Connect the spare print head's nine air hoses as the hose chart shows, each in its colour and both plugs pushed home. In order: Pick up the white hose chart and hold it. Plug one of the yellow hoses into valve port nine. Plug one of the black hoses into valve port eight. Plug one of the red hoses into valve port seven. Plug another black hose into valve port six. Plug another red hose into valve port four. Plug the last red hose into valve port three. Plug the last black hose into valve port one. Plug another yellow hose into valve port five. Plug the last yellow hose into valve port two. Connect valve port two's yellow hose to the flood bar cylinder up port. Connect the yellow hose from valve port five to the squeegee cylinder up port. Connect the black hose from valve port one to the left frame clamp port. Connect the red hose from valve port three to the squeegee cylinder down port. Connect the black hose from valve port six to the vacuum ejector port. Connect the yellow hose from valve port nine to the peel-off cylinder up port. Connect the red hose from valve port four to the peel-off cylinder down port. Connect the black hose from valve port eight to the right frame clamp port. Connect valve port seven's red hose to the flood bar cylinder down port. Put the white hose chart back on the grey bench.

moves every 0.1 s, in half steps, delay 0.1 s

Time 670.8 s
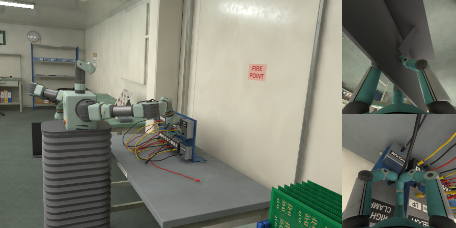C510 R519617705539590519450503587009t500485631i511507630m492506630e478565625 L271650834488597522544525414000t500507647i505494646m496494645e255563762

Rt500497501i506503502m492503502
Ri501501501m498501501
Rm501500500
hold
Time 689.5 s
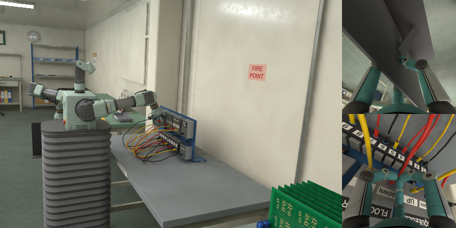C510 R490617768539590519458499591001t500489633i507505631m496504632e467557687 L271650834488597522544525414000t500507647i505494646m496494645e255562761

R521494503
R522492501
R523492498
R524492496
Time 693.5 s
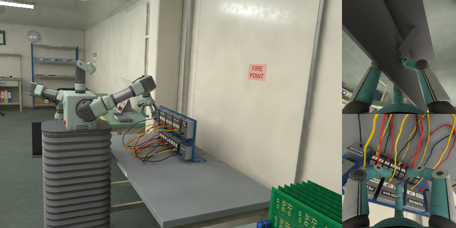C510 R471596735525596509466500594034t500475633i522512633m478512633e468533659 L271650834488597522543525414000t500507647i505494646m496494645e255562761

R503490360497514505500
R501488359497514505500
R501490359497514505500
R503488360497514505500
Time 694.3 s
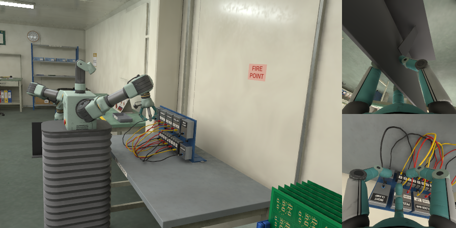C510 R472593691521598505480500598034t500475633i522512633m478512633e466531620 L271650834488597522543525414000t500507647i505494646m496494645e255562762

R502488362497514505500
R500488361497514505500
R500490361500514504500
R502490362498512504500
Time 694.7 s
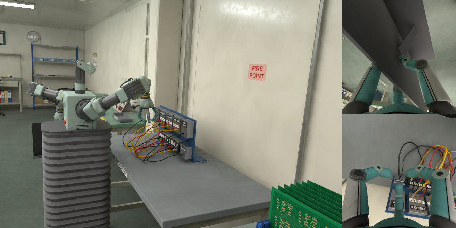C510 R473591667518598502488500599034t500475633i522512633m478512633e458535598 L271650834488597522543525414000t500507647i505494646m496494645e255563762

R503490360497512505500
R503490360497514505500
R502490362499514506500
R504490372500512504500
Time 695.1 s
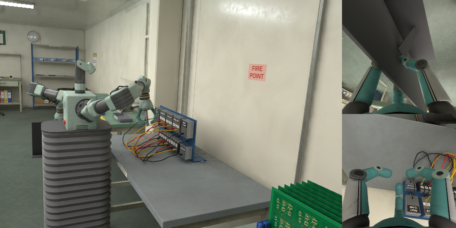C510 R473589641515599501497500600034t500475633i522512633m478512633e444548575 L271650834488597522543525414000t500507647i505494646m496494645e255563762

R504492387498510504500
R503492402498510504500
R505494414497510503500e464538468
R507494433e469520477
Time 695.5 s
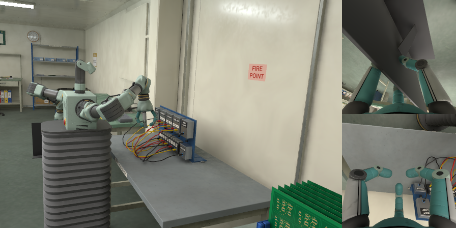C510 R473588625513599501502499600034t500475633i522512633m478512633e438557567 L271650834488597522543525414000t500507647i505494646m496494645e255563762

R506496459e480506486
Re490498493
hold
hold
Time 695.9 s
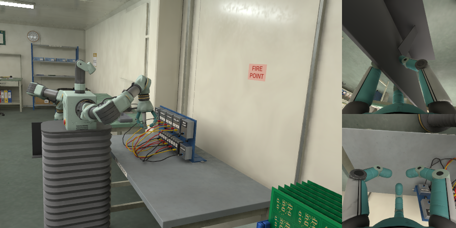C510 R474588618513599499504500600034t500475633i522512633m478512633e434560564 L271650834488597522543525414000t500507647i505494646m496494645e255563762

hold
hold
hold
R500500496
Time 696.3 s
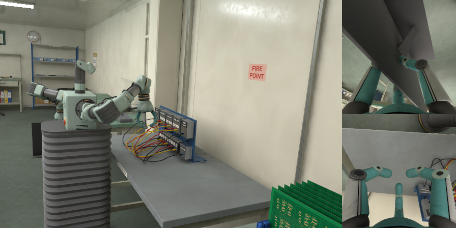C510 R474588618513599499504501600034t500475633i522512633m478512633e434559564 L271650834488597522543525414000t500507647i505494646m496494645e255563762

R502500496
hold
hold
hold
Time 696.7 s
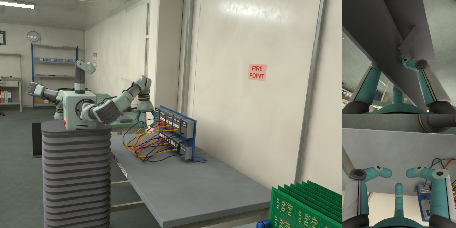C510 R474588618513599499504501600034t500475633i522512633m478512633e434559564 L271650834488597522543525414000t500507647i505494646m496494645e255563762

hold
R500492496e500492500 L501480498e499488497
R500476496e500478500 L502466496e499474497
R501458498e500460500 L501448498e499456497
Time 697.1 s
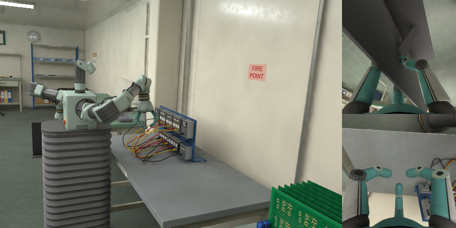C510 R474587618513599499504501600034t500475633i522512633m478512633e434558564 L271648834488597522544525414000t500507647i505494646m496494645e255561762

R501444498e499446502 L500434496e501442498
R502438496e499440502 L499428497e502436496
R500440496e499444502 L500432496e502438496
R500446496e500448500 L502438496e501444498
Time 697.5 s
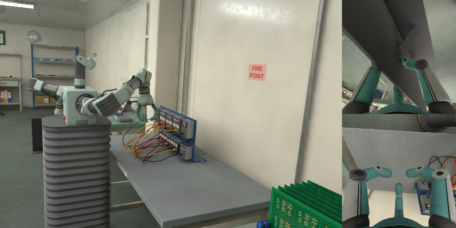C510 R474578618513599499504501600034t500475633i522512633m478512633e434551564 L271639834488597522544525414000t500507647i505494646m496494645e255554762

R500450496e500450500 L502440496e501446498
R502452496e500452500 L502442496e501448498
R502456496e500456500 L502446496e501452498
R501458498e500458500 L501448498e501454498
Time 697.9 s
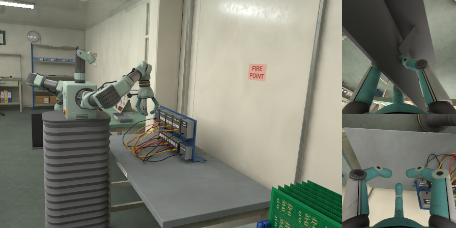C510 R474569618513599499504501600034t500475633i522512633m478512633e434542565 L271631834488597522543525414000t500507647i505494646m496494645e255545762

R501462498e500462500 L501454498e500458500
R500462496e500462500 L499454497e498458499
R500462496e501462498 L500454496e498458499
R500468496e499466497 L500458496e498462499
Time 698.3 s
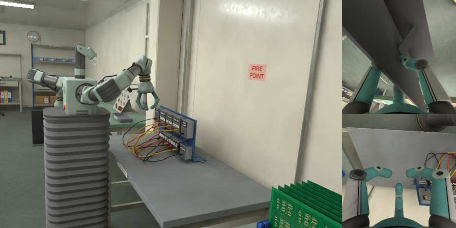C510 R474562618513599499504501600034t500475633i522512633m478512633e434535565 L271624834488597522543525414000t500507647i505494646m496494645e255538762

hold
L502486496
hold
hold
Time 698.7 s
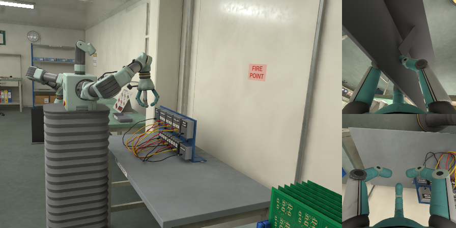C510 R474559618513599499504501600034t500475633i522512633m478512633e434531564 L271621834488597522543525414000t500507647i505494646m496494645e255534762

hold
hold
hold
B499497500
